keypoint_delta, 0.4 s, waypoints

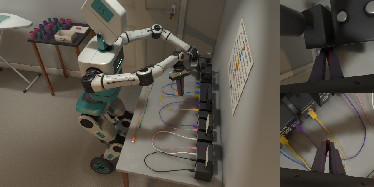R 252 1020 1110, 14 96 -26, -89 0 -46, 9. L 456 1111 1498, 37 86 34, -20 43 -88, 9. Base. Camera 1159, -1 68 74, 100 2 0

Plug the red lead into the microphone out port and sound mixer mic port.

R500501500492499497509500506 L498500500503496507499505491 B500500500
